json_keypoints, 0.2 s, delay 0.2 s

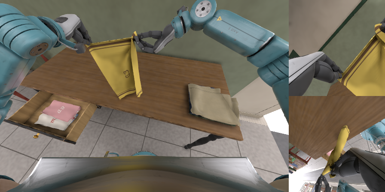R 534 26 1215, 15 98 13, -18 16 -97, 0, tips 18 43 125, 22 55 127, 3 44 122. L 528 228 1205, 55 0 -84, -84 0 -55, 0, tips 15 -44 124, 22 -50 126, 4 -46 125. Base. Head 0 55. Camera 125 0 1397, 57 0 -82, 0 -100 0
{"right": {"points": [516.1, -91.5, 1199.2, 535.6, 24.5, 1225.0, 532.0, 27.7, 1205.6], "thumb": [17.6, 43.2, 125.0], "index": [22.5, 54.8, 127.0], "middle": [3.4, 43.8, 122.2]}, "left": {"points": [462.1, 227.7, 1305.7, 519.4, 227.5, 1199.8, 536.1, 227.5, 1210.7], "thumb": [14.5, -44.1, 123.6], "index": [21.8, -49.9, 125.5], "middle": [4.5, -45.6, 125.0]}, "base": [0.0, 0.0, 0.000], "head": [-0.001, 0.960]}

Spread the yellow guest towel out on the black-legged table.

{"right": {"points": [520.5, -95.7, 1211.9, 533.7, 22.8, 1228.3, 533.5, 23.9, 1208.3], "thumb": [21.1, 81.8, 102.8], "index": [17.2, 22.4, 110.0], "middle": [5.2, 38.3, 118.0]}, "left": {"points": [462.1, 226.5, 1306.7, 519.3, 226.5, 1200.7, 536.0, 226.5, 1211.6], "thumb": [20.1, -78.9, 103.6], "index": [17.7, -23.2, 111.0], "middle": [5.0, -34.0, 117.7]}, "base": [0.1, 0.0, 0.000]}
